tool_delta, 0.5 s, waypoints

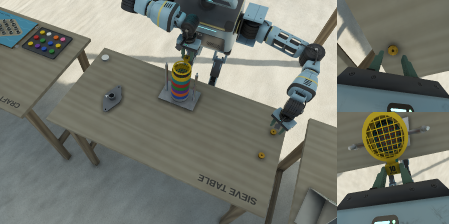R 104 977 936, 0 100 0, -91 0 41, 35. L 582 1190 631, 0 100 0, -54 0 84, 49. Base. Camera 1241, 0 85 52, 100 -1 0

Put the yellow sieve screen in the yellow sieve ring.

R503500518499495501465 L500500500 B500500500
